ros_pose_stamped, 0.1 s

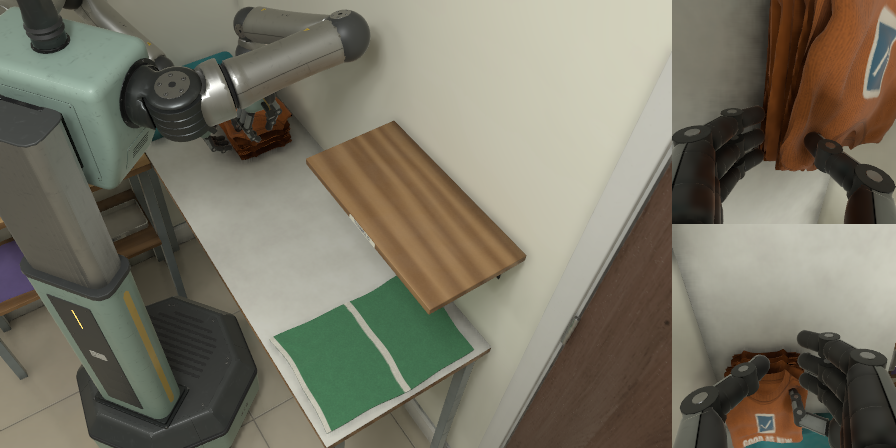R 415 -209 948, 1 0 -100, -79 61 -1, 26, tips 0 -23 145, 23 21 147, 0 21 147, -23 21 147. L 475 -75 824, 46 -35 -81, 65 -49 58, 36, tips 0 28 145, 23 -26 146, 0 -26 146, -23 -26 146. Base. Camera -697 -831 2130, 59 22 -78, 36 -93 1
right_pose: {position: {x: 0.4150, y: -0.2090, z: 0.9482}, orientation: {x: -0.443, y: 0.896, z: -0.003, w: 0.003}}
right_gripper: {position: 0.0260}
right_thumb: {thumb_x: 0.0000, thumb_y: -0.0227, thumb_z: 0.1447}
right_index: {index_x: 0.0230, index_y: 0.0209, index_z: 0.1467}
right_middle: {middle_x: 0.0000, middle_y: 0.0210, middle_z: 0.1469}
right_ring: {ring_x: -0.0230, ring_y: 0.0212, ring_z: 0.1469}
left_pose: {position: {x: 0.4747, y: -0.0746, z: 0.8241}, orientation: {x: 0.852, y: 0.425, z: 0.137, w: 0.272}}
left_gripper: {position: 0.0364}
left_thumb: {thumb_x: 0.0000, thumb_y: 0.0281, thumb_z: 0.1445}
left_index: {index_x: 0.0230, index_y: -0.0263, index_z: 0.1464}
left_middle: {middle_x: 0.0000, middle_y: -0.0260, middle_z: 0.1465}
left_ring: {ring_x: -0.0230, ring_y: -0.0263, ring_z: 0.1464}
base: {forward: 0.0000, left: 0.0000, turn_left: 0.000}

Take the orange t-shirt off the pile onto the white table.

right_pose: {position: {x: 0.4154, y: -0.2091, z: 0.9480}, orientation: {x: -0.443, y: 0.896, z: -0.003, w: 0.003}}
right_gripper: {position: 0.0264}
right_thumb: {thumb_x: 0.0000, thumb_y: -0.0232, thumb_z: 0.1448}
right_index: {index_x: 0.0230, index_y: 0.0206, index_z: 0.1464}
right_middle: {middle_x: 0.0000, middle_y: 0.0214, middle_z: 0.1470}
right_ring: {ring_x: -0.0230, ring_y: 0.0211, ring_z: 0.1470}
left_pose: {position: {x: 0.4745, y: -0.0745, z: 0.8256}, orientation: {x: 0.853, y: 0.426, z: 0.136, w: 0.271}}
left_gripper: {position: 0.0365}
left_thumb: {thumb_x: 0.0000, thumb_y: 0.0280, thumb_z: 0.1447}
left_index: {index_x: 0.0230, index_y: -0.0259, index_z: 0.1464}
left_middle: {middle_x: 0.0000, middle_y: -0.0258, middle_z: 0.1466}
left_ring: {ring_x: -0.0230, ring_y: -0.0259, ring_z: 0.1461}
base: {forward: 0.0001, left: 0.0000, turn_left: 0.000}
